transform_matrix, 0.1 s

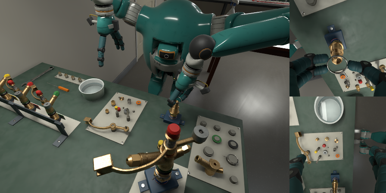R 418 -163 248, -1 0 -100, -100 -1 1, 126, tips 0 -75 146, 12 74 147, -12 74 147. L 446 137 120, 0 -15 -99, 94 -35 6, 33, tips 0 26 129, 12 -24 130, -12 -25 130. Base. Camera 881 174 537, -67 -27 -69, -39 92 2
right matrix: 0.009 -1.000 -0.012 0.418 -1.000 -0.009 -0.001 -0.163 0.001 0.012 -1.000 0.248; gripper: 0.126; thumb: 0.000 -0.075 0.146; index: 0.012 0.074 0.147; middle: -0.012 0.074 0.147
left matrix: 0.353 0.936 0.002 0.446 0.924 -0.349 -0.154 0.137 -0.144 0.056 -0.988 0.120; gripper: 0.033; thumb: 0.000 0.026 0.129; index: 0.012 -0.024 0.130; middle: -0.012 -0.025 0.130
base: 0.000 0.000 0.000

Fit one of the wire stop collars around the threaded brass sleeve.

right matrix: 0.009 -1.000 -0.011 0.418 -1.000 -0.009 -0.001 -0.163 0.001 0.011 -1.000 0.248
left matrix: 0.350 0.937 0.002 0.447 0.926 -0.345 -0.155 0.138 -0.145 0.056 -0.988 0.116; gripper: 0.019; thumb: 0.000 0.022 0.128; index: 0.012 -0.021 0.129; middle: -0.012 -0.021 0.129
